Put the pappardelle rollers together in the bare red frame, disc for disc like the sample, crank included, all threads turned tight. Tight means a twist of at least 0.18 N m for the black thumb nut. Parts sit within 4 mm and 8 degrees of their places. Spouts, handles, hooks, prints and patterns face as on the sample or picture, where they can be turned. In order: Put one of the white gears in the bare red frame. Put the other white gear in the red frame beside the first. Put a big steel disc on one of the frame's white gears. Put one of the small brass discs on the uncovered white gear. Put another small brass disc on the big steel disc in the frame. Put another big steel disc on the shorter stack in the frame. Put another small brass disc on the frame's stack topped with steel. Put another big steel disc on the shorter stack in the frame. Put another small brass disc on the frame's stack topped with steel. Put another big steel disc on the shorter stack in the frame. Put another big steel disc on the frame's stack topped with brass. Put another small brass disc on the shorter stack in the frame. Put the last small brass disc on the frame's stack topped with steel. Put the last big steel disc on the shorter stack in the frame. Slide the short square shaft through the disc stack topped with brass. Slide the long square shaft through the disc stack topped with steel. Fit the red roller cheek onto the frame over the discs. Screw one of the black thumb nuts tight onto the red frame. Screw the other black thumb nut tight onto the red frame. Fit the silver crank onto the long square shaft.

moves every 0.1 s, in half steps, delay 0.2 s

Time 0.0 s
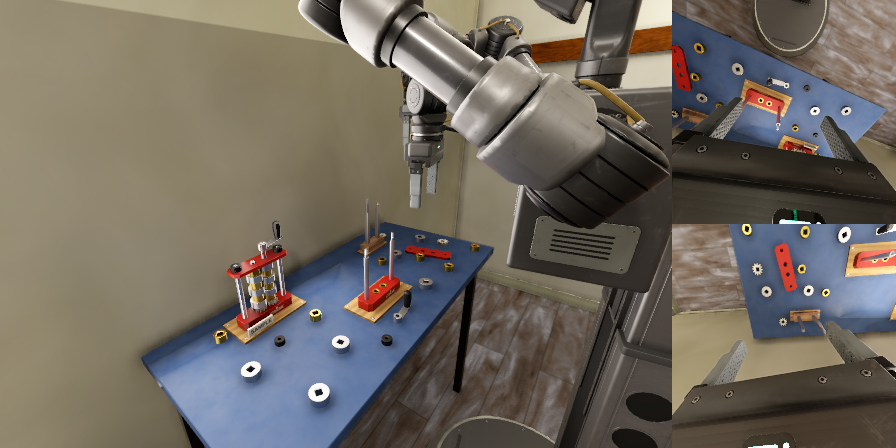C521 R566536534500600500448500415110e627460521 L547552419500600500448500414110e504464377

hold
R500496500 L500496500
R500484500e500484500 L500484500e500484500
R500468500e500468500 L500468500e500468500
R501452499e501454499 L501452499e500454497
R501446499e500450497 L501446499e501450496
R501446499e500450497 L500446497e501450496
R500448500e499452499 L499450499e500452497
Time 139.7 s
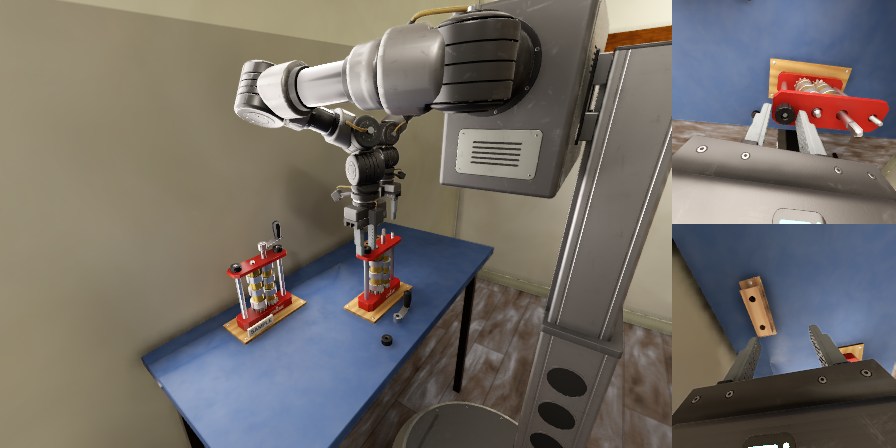C521 R540600521500600499575500434068e583493545 L515591434500600500566500575036e465494415

L500498500500374500500e500502500
L500500500500374500500
L500500500499374499500
L500498500499374499500
L500500500500374500500e501500501
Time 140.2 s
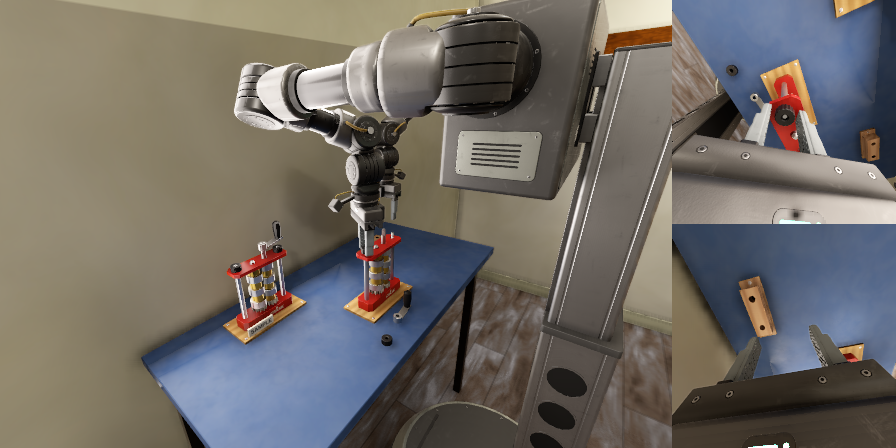C521 R540600521500600499575500434068e583494545 L515591434500600500464500593036e464495415

L501500499499400501500
L501500499500446500500
hold
hold
hold
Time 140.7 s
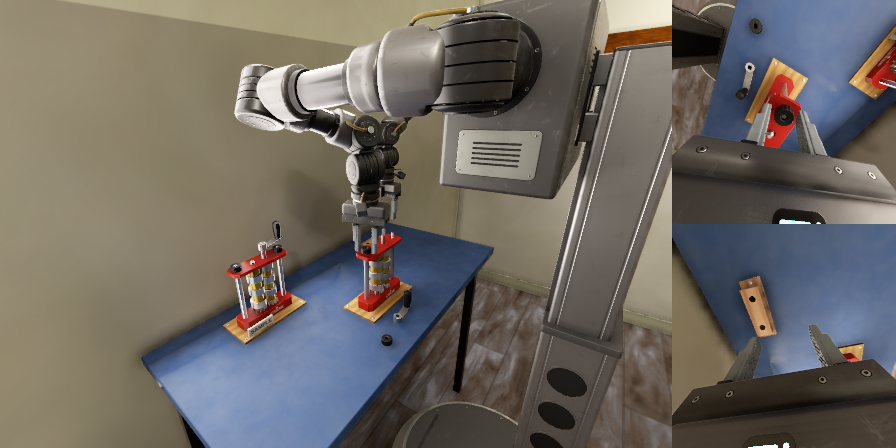C521 R540600521500600499575500434068e583493545 L515591434500600500409500541036e464496415

L500500500500500500480
hold
hold
hold
L501500499500526500500
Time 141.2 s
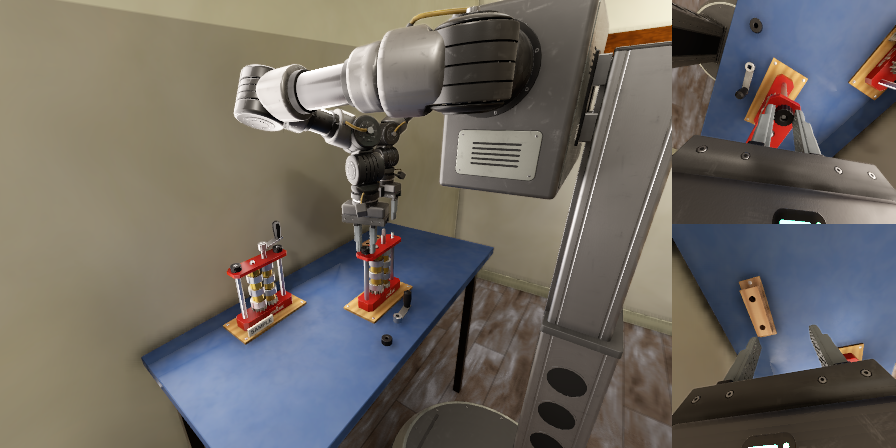C521 R540600521500600499575500434068e583493545 L515591434500600500409500541026e464496415

L501500499500572500500
L501500499500610500500
L501500499500626500500
L501500499500626500500e506492505
L501500499500628500500
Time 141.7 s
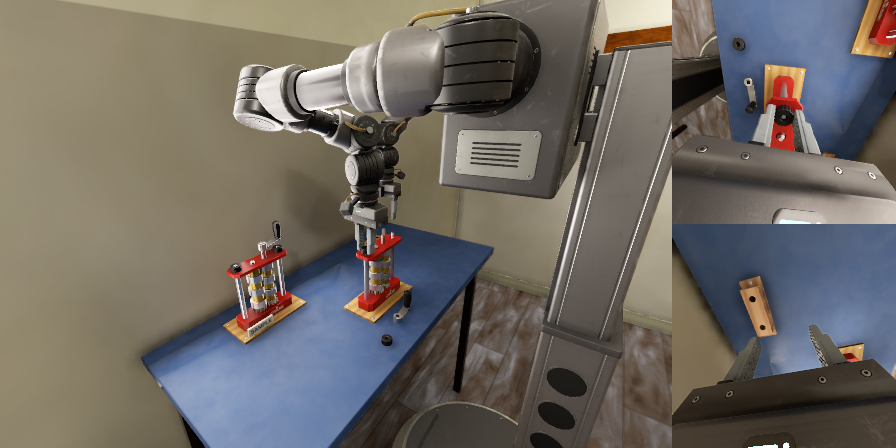C521 R540600521500600499575500434068e583493545 L515591434500600500441500581026e464496414

L503500497500626500500
L503500497500628500500
L503500497500628500500e502494504
L503500497500628500500
L503500494500626500500
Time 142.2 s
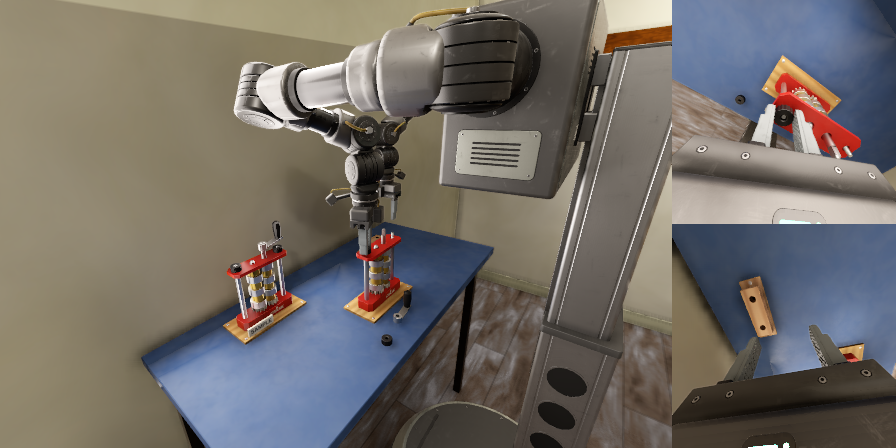C521 R540600521500600499575500434068e583493545 L515591435500600500544500590026e464495415

L503500494500628500500e500494503
L503500494500628500500
L500500494500628500500
L500500494500628500500e499492501
L500500494500628500500
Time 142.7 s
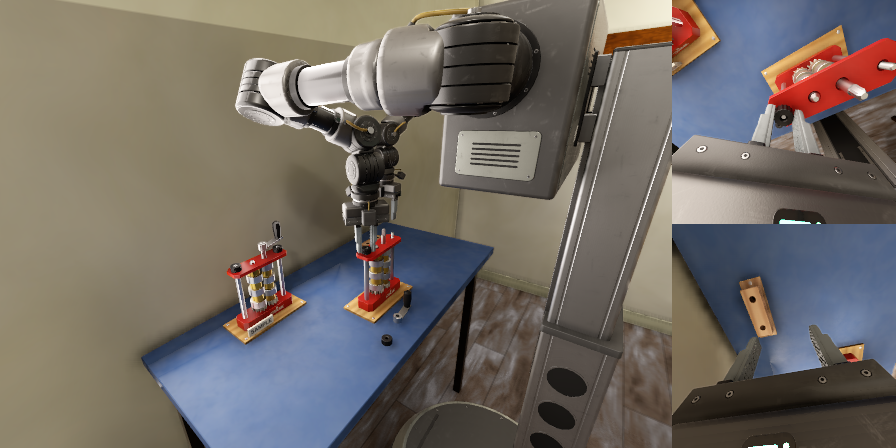C521 R540600521500600499575500434068e583494545 L515591435500600500600500504026e465493416

L500500494500626500500
L500500494500628500500
L497500494500628500500e499490501
L497500494500628500500
L498500496500626500500
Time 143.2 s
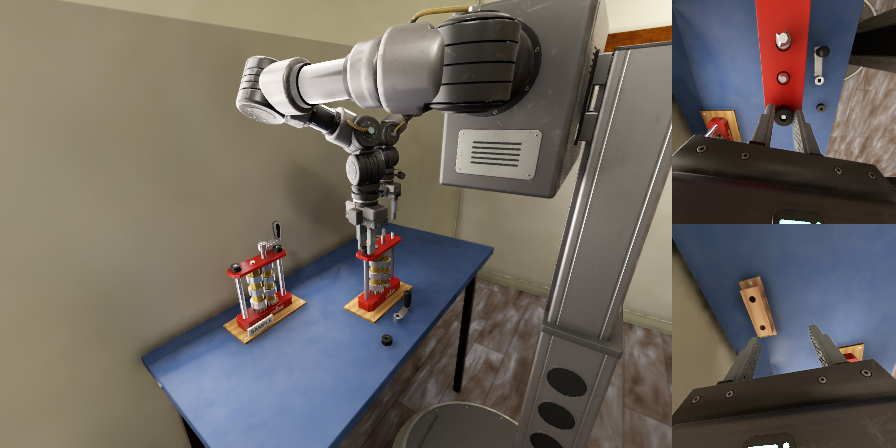C521 R540600521500600499575500434068e583493545 L515591435500600500550500413026e465492417

L497500497500626500500
L497500497500628500500e500494503
L497500497500626500500
L497500497500598500500
L499500499500554500500
